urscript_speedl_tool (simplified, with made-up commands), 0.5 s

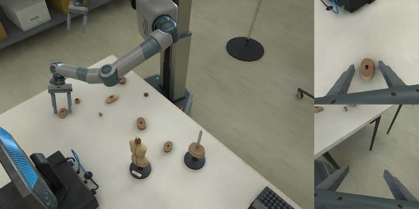R -592 1195 1699, -15 78 -61, -97 0 24, 108. L -564 1295 1013, 4 79 -61, -100 0 -6, 75. Base. Camera 2048, 0 77 64, 100 0 0

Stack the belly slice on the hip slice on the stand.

right: speedl(in_tool([0.000, 0.000, 0.000, 0.00, 0.00, 0.00]), a=5)
right: rq_move(41)
left: speedl(in_tool([0.000, 0.000, 0.000, 0.00, 0.00, 0.00]), a=5)
left: rq_move(180)
set_base([0.000, 0.000, 0.000])
